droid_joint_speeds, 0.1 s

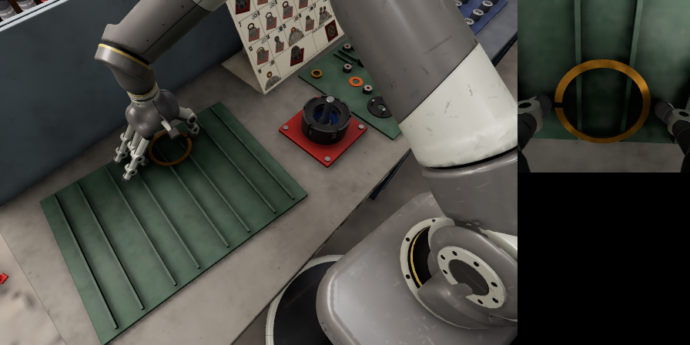R joints 5 54 34 88 -52 58 -64, 648 189 30, 0 0 -100, -1 100 0, 121, tips 0 -73 176, 30 125 157, 0 71 178, -30 122 159. Torso joints 813. Base. Camera 137 269 670, 41 -29 -86, -60 -80 -2

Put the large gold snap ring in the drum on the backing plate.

[0.00, 0.00, 0.00, 0.00, 0.00, 0.00, 0.00, 0.39, 0.000, 0.000, 0.000, 0.000, 0.000, 0.000, 0.000, -0.009, -0.001, 0.000, 0.000, 0.000, 0.000, 0.000, 0.000, 0.00]
